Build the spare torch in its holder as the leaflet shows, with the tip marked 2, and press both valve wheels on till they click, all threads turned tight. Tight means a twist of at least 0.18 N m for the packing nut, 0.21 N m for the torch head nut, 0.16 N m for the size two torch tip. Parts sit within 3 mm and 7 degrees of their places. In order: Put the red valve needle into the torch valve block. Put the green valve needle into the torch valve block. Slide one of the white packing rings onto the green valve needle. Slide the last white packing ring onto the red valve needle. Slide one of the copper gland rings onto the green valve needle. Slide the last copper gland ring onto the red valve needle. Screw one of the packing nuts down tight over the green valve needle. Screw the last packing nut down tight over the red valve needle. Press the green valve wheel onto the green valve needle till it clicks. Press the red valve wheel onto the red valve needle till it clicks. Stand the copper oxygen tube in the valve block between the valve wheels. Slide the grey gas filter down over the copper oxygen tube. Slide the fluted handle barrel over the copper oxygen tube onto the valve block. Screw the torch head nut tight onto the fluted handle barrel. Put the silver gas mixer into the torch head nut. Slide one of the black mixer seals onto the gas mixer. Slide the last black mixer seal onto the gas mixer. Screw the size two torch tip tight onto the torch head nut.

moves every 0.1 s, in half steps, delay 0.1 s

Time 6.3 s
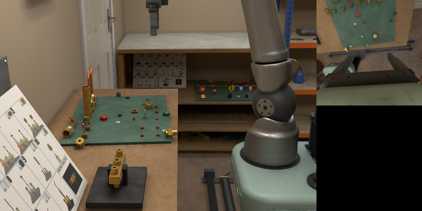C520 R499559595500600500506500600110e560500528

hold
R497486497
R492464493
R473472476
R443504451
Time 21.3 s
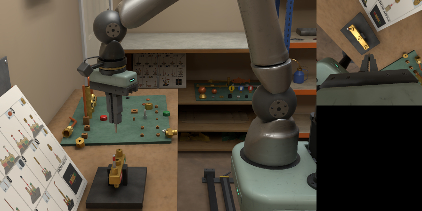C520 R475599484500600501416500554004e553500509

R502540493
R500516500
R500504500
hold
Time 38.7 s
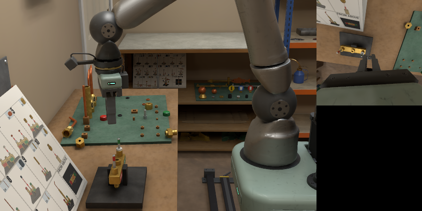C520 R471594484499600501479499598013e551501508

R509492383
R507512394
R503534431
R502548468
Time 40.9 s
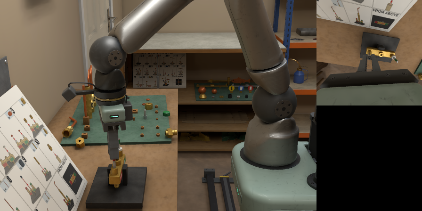C520 R474605461500600500479500598013e543504501

R500510500
R501510502
R500510500
R500510500
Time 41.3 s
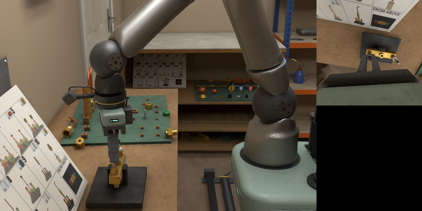C520 R474607461500600500479500598013e542504501

R500510500
R500510500
R500510500
R500510500
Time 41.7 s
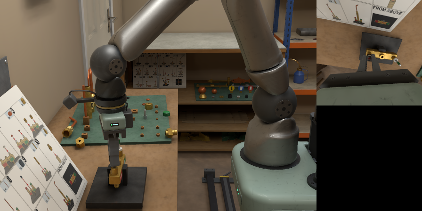C520 R474610461500600500479500598013e541505501

R500510500
hold
hold
hold
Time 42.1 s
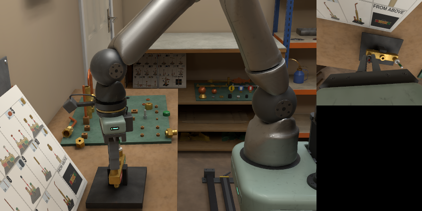C520 R474611461500600500479500598013e540505501

R500500500502500499510
R500500500502500499509
hold
hold
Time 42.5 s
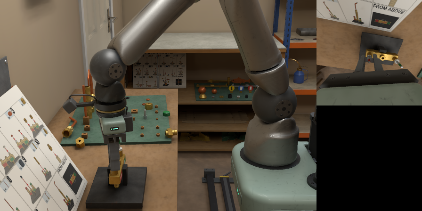C520 R474611461500600500479500598022e540505500

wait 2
R500480500
R500458503
R502440512
R501434527
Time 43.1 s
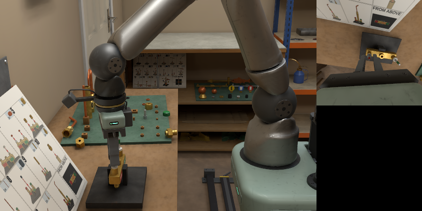C520 R474603462500600500479500598022e544504502

R504448563
R508470599500500500505
R507490615
R507502617
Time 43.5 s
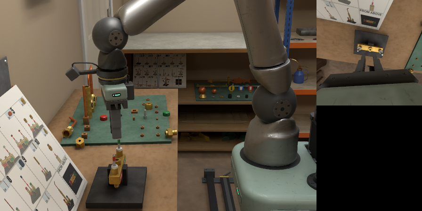C520 R475595478500600500479500598027e554500507

R508508619
R508510619
R507512617
R508514619
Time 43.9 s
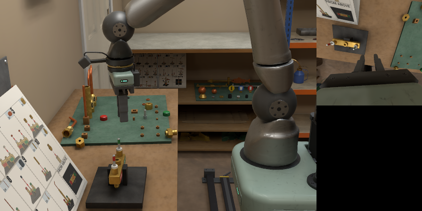C520 R478597504500600500479500598027e559499512

R508514619
R507514617
R507514617
R508514619
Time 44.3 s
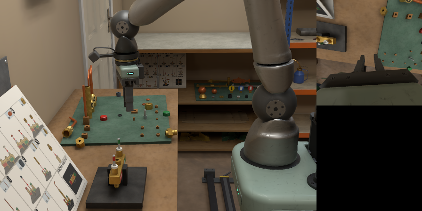C520 R480600530500600500479500598027e558499516

R507514617
R507514617
R507514617
R509514616
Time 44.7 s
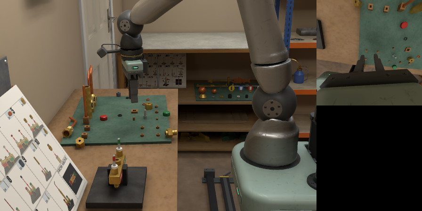C520 R482604560500600500479500598027e552501523

R507514617
R507516617
R508518619
R509518616
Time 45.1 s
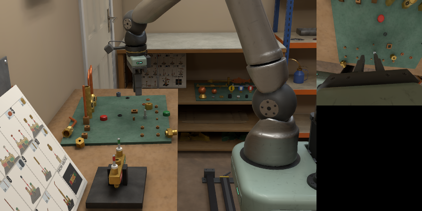C520 R485607586500600500479500598027e545506534

R509522616
R507528615
R505540606
R506550590
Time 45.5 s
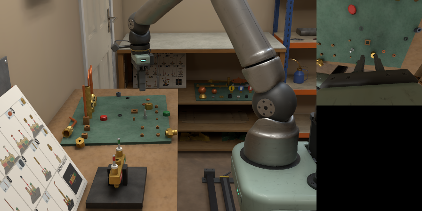C520 R487612608500600500479500598027e538514548

R504556556
R502556524
R498536507
R498516501
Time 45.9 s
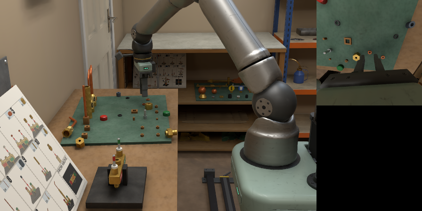C520 R487625619500600500479500598027e534521556

hold
hold
R500500500
hold
R500502500
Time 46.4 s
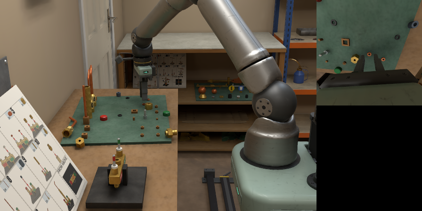C520 R487625619500600500479500598027e534521556

R500510500
R500518500498500501500
R500524500
R501526502
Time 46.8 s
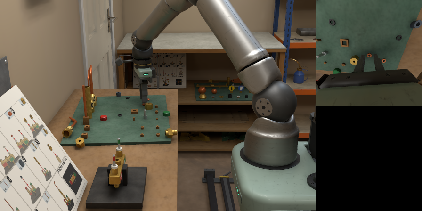C520 R487629619499600500479500598027e533522557

R500518500
R500508500
hold
hold
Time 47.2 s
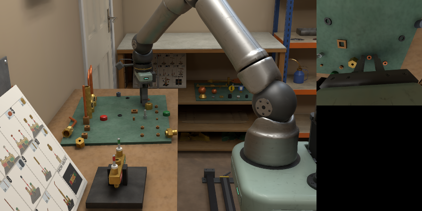C520 R487631619500600500479500598027e532523558

R500500500500500500473
hold
hold
hold
hold
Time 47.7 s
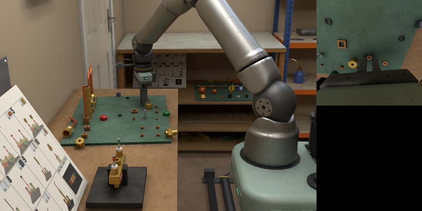C520 R487631619500600500479500598013e532523558

hold
R500482500
R499462493
R497444471
R496436444
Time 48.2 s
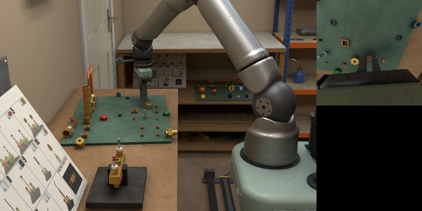C520 R487624616499600500479500598013e535519554

R492440417
R491454397
R489464388
R490468385
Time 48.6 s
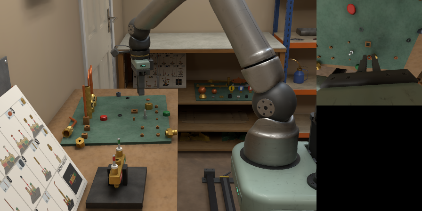C520 R485613595499600500479500598013e541509540

R490472385
R490472385
R490474385
R490474385
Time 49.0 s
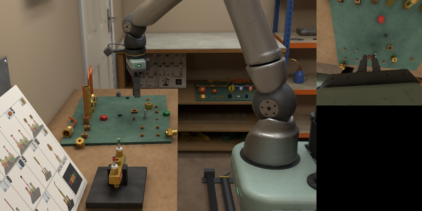C520 R482606566499600500479500598013e548503527

R490474385
R490476382
R490476385
R490474385
